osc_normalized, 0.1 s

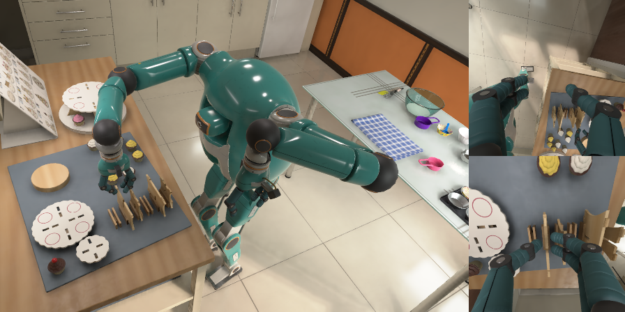R 503 35 118, -5 0 -100, -100 4 5, 13, tips 0 -16 145, 12 14 146, -12 14 146. L 298 380 288, 1 1 -100, 100 1 1, 60, tips 0 39 145, 12 -38 146, -12 -37 146. Base. Camera 721 754 981, -50 -53 -69, -80 58 13

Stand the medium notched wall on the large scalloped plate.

[-0.003, 0.001, -0.039, 0.000, 0.000, 0.000, 0.77, 0.000, 0.000, 0.000, 0.000, 0.000, 0.000, 0.000, 0.000, 0.000, 0.000, 0.000, 0.000, 0.000, 0.000, 0.000, 0.05, 0.000, 0.000, 0.000, 0.000, 0.000, 0.000, 0.000, 0.000, 0.000, 0.000, 0.000, 0.000]
